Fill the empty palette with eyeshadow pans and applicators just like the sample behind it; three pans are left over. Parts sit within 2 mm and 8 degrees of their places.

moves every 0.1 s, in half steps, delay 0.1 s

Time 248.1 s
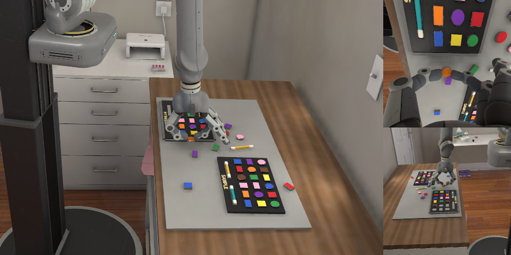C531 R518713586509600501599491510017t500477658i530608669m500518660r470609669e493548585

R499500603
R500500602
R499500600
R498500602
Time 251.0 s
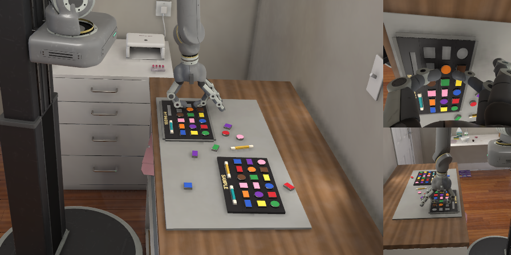C531 R518715640510600501599490511023t500475658i530614665m500521661r470614666e492549633

R547486435500490503500i500509493r500510492
R558492418501486501500i500505495m500500499
R562496410500484500500i500503497r500503497
R564500409499484501500i500503497e522516378
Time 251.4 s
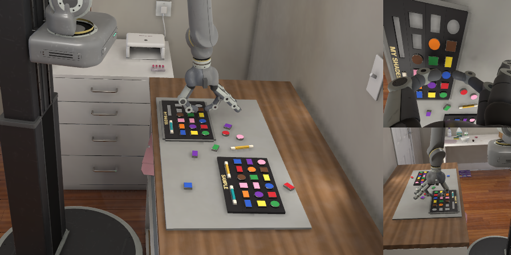C531 R531712623509600502597491522023t500476658i530621661m500521660r470623658e497549612

R565500410499484501500r500501499e516522375
R565500407500484500500e506524385
R564500409501484501500i500505496e502528395
R564500412500486500500e498532402
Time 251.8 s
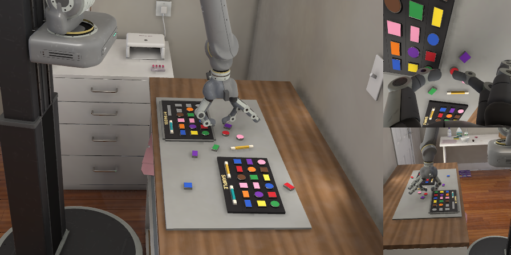C531 R545713604507600502594493534023t500476658i530622659m500521660r470624657e499555587

R565500410500486500500i500503497e496534411
R562500410500484500500e496540419
R562500410500484500500
R564500409500484500500
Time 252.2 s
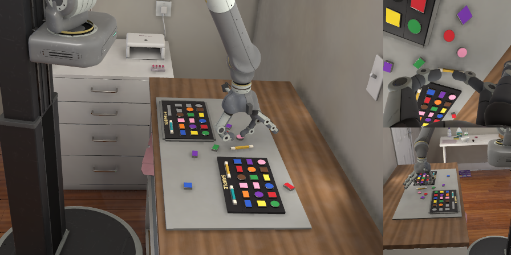C531 R559712584506600503589493545023t500476658i530625657m500522660r470624657e499563568

R565500410500484500500
R564500412500484500500
R564500412497484500500
R565500410497484500500
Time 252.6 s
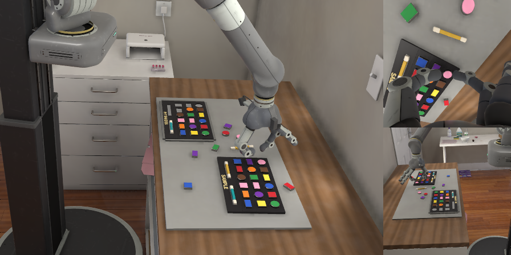C531 R573712564505600503583494555023t500476658i530625656m500522660r470624657e499575557

R567500412500484500500
R561502412500484500500
R554506422499486499500
R549508436499488499500
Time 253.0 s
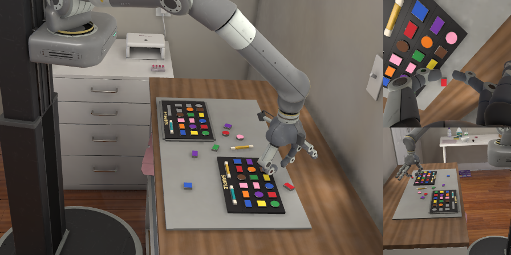C531 R587713546503600504576495565023t500476658i530625656m500522660r470624657e502590553

R535508456499492499500
R520506472499496499500
R509502487
R504500496
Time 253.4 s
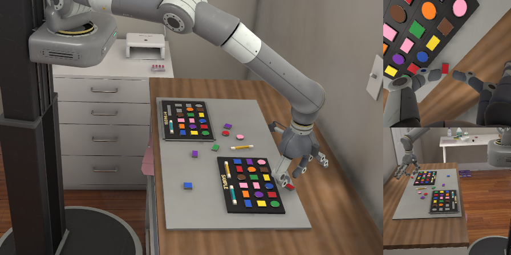C531 R592714539503600504573495568023t500476658i530625656m500522660r470624657e504599554

R501500499499500499500
R500500500
hold
R500502500
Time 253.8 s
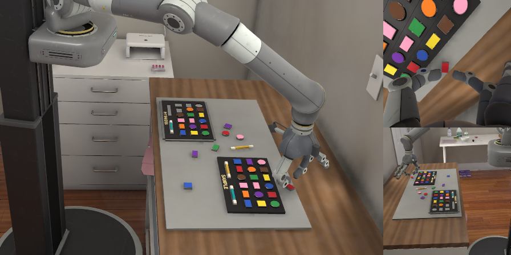C531 R592714539504600504573495568023t500476658i530625656m500522660r470624657e504599554

R499512499500504500500
R497522500500508500500
R497524500500508500500
R500518500t500504500m500496500
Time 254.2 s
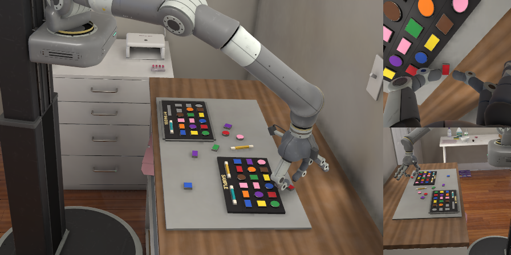C531 R592718539504600504576495565023t500476658i530625656m500522660r470624657e504601554

R500510500t500505500m500495500
Rt500505500
Rt500504500m500495500
R500500500t500503500m500495500
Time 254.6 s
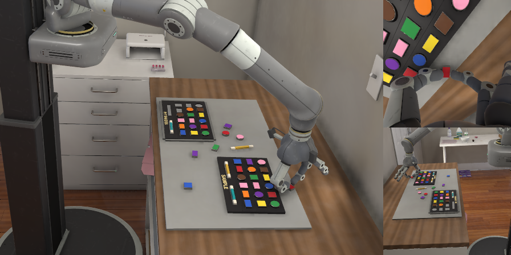C531 R592720539504600504576495564013t500481658i530625656m500517660r470624657e505602554

Rt500503500m500495500
Rt500499499i500499501m500499499
Rt500501498i500496504m500497498r500496503
R500498500i500493506r500493506
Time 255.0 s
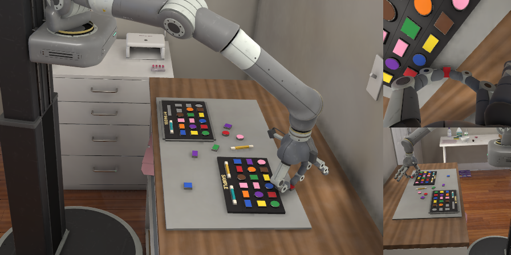C531 R592720539504600504576495564011t500481658i530624657m500515660r470624658e505602554

R500496500t500503498i500493506m500496498r500492506
R500488500t500503499i500494505r500493505
R497482503i500494505r500493505
R486476517500502500500r500495504
